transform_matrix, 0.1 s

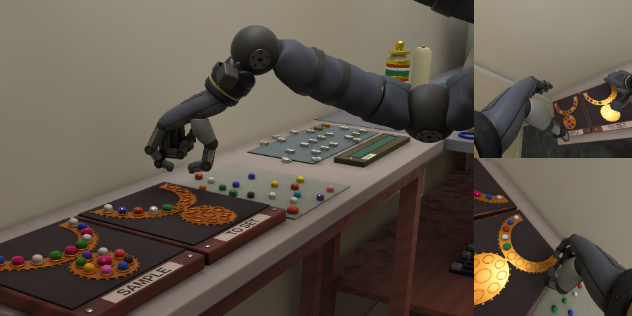R 674 -184 48, 0 1 -100, 99 11 0, 11, tips 17 29 107, 18 66 108, 7 44 73, -10 41 65, -22 39 58. L 611 10 365, 0 0 -100, -100 0 0, 96, tips 15 12 123, 21 -106 124, 4 -106 125, -13 -107 122, -28 -104 102. Camera 264 829 360, 29 -92 -25, -95 -31 4
right matrix: -0.110 0.994 0.000 0.674 0.994 0.110 0.005 -0.184 0.005 0.000 -1.000 0.048; gripper: 0.011; thumb: 0.017 0.029 0.107; index: 0.018 0.066 0.108; middle: 0.007 0.044 0.073; ring: -0.010 0.041 0.065; little: -0.022 0.039 0.058
left matrix: 0.001 -1.000 0.000 0.611 -1.000 -0.001 0.001 0.010 -0.001 0.000 -1.000 0.365; gripper: 0.096; thumb: 0.015 0.012 0.123; index: 0.021 -0.106 0.124; middle: 0.004 -0.106 0.125; ring: -0.013 -0.107 0.122; little: -0.028 -0.104 0.102

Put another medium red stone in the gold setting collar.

right matrix: -0.110 0.994 0.001 0.684 0.994 0.110 0.004 -0.235 0.004 0.001 -1.000 0.048; index: 0.018 0.065 0.108; middle: 0.007 0.044 0.074; ring: -0.010 0.041 0.066; little: -0.021 0.039 0.059
left matrix: 0.001 -1.000 0.000 0.611 -1.000 -0.001 0.001 0.011 -0.001 0.000 -1.000 0.365
